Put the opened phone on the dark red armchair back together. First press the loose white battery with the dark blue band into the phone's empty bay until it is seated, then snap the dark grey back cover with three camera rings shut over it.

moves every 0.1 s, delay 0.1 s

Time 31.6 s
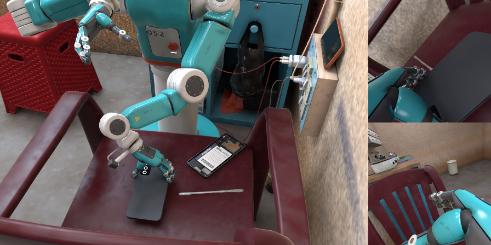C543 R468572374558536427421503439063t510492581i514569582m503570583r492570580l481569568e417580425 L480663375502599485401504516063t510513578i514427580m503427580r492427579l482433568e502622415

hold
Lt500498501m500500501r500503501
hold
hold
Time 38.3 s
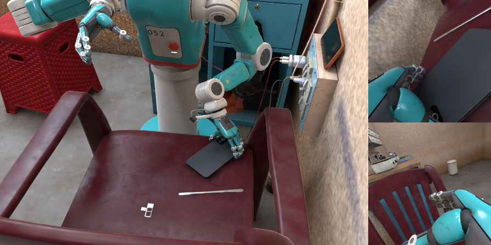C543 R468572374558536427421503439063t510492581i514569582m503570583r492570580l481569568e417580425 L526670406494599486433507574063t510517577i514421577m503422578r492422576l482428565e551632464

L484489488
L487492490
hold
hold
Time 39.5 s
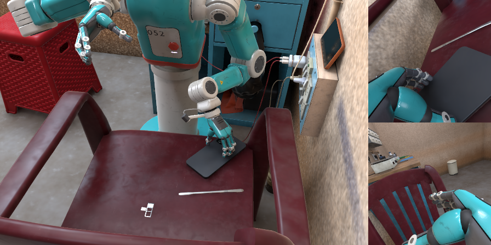C543 R468572374558536427421503439063t510492581i514569582m503570583r492570580l481569568e417580425 L521667402494599486433507574052t510501582i514440583m503440583r492438580l482442572e547636460

Lt500497500m500502500
Lt500495500i500501500m500502500
Lt501480498i500509499m500506499
Lt500493500i500503500m500502500
Lt500504500i500498500m500499500
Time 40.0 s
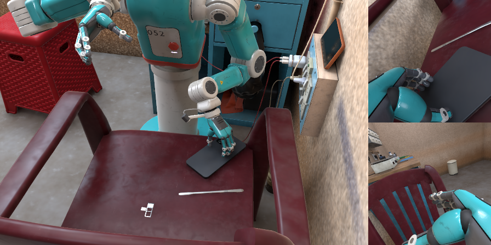C543 R468572374558536427421503439063t510492581i514569582m503570583r492570580l481569568e417580425 L521667402494599486433507574038t510492582i514444583m503444582r492442580l482442572e547636460

L500502501
L500504501m500498500
L500505501
L500506501e502500496
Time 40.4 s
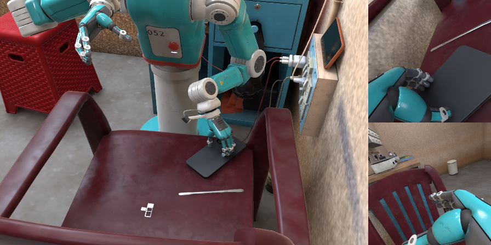C543 R468572374558536427421503439063t510492581i514569582m503570583r492570580l481569568e417580425 L521668402494599486433507574041t510494582i514443583m503443582r492442580l482442572e547636461

L500507500e502500496
L500509500
L500510500
L500511501t500502500m500499501
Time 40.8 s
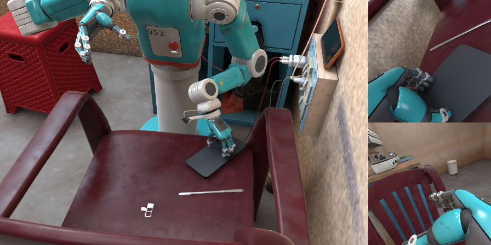C543 R468572374558536427421503439063t510492581i514569582m503570583r492570580l481569568e417580425 L521668402494599486433506574042t510495582i514443583m503443582r492442580l482442572e547635460

hold
Lt500505501i500498500m500497501r500498500l499497499
L501506500t499506501
L501502500t499508501i500496500m500495501r500497500l500496498
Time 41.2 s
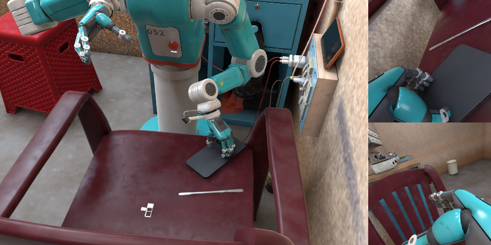C543 R468572374558536427421503439063t510492581i514569582m503570583r492570580l481569568e417581425 L521668402493599487433505574042t510494581i514442583m503442582r492441580l482441572e547635460

L500497500t499509501m499494501
L500493501t499510500m500497500l500497499
L500492502t500505499m500500499
Lt501498500m500502499
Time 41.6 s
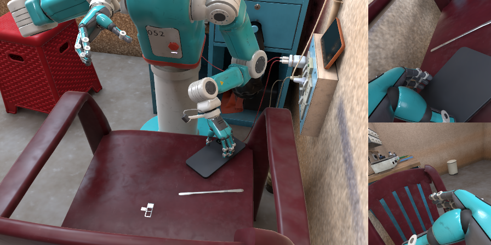C543 R468572374558536427421503439063t510492581i514569582m503570583r492570580l481569568e417580425 L521667402494599486433506574056t509504582i514438583m502437583r492439580l482439571e547636460

Lt501496500
hold
L500498500499500500500t500505499i500495499m500492500r500492500l500494497
L498490498496500500500t500514495i500484494m500483495r500485497l500487491
L496481496492500500500t499515495r500487496
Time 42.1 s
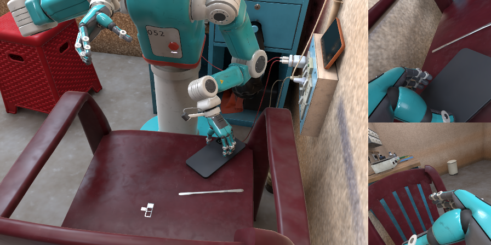C543 R468572374558536427421503439063t510492581i514569582m503570583r492570580l481569568e417580425 L521666402494599485433507574054t510501582i514437583m502437583r492437580l482436570e547635460

L492473491488500501500r500490495
L488468487485500501500t500505498r500495497l499496496
L485468483484500501500l499498498
L483470481484500500500e485508480
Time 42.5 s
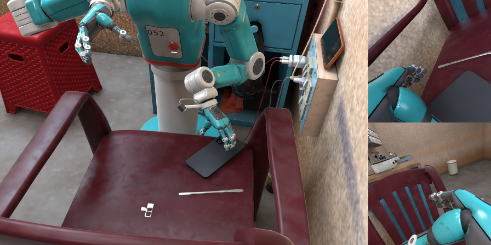C543 R468572374558536427421503439063t510492581i514569582m503570583r492570580l481569568e417580425 L517655398493595470433518572063t509516577i514423577m502422578r492422576l482426564e545637458

L483474481485500500500t499500500e485507479
L485479483487500501500t500500499e486505482
L488484487490500501500
L492488491493500500500t501500500
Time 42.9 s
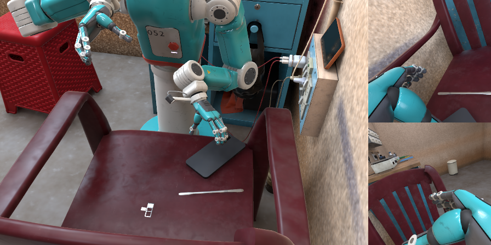C543 R468572374558536427421503439063t510492581i514569582m503570583r492570580l481569568e417580425 L510644389492587451432532566063t509516577i514422577m502422578r492421575l482426564e539639451

L496494496
L499498499l500497498
hold
hold
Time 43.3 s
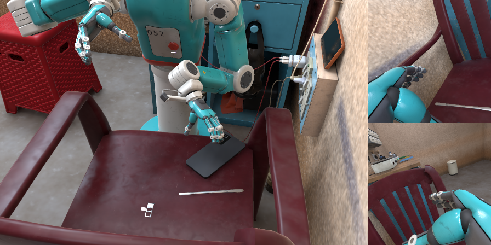C543 R468572374558536427421503439063t510492581i514569582m503570583r492570580l481569568e417580425 L508641387492583445432536564063t510516577i514422577m502422578r492421575l482425563e537640449

hold
hold
hold
hold
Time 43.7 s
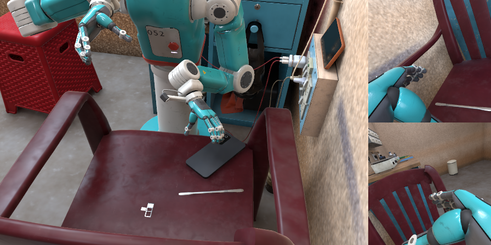C543 R468572374558536427421503439063t510492581i514569582m503570583r492570580l481569568e417580425 L508641387492583445432536564063t510516577i514422577m502422578r492421575l482423561e537640449

hold
hold
hold
hold
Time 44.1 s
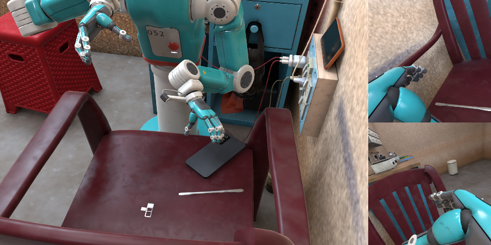C543 R468572374558536427421503439063t510492581i514569582m503570583r492570580l481569568e417580425 L508641387492583445432536564063t510516577i514422577m502422578r492421575l482423561e537640449

done
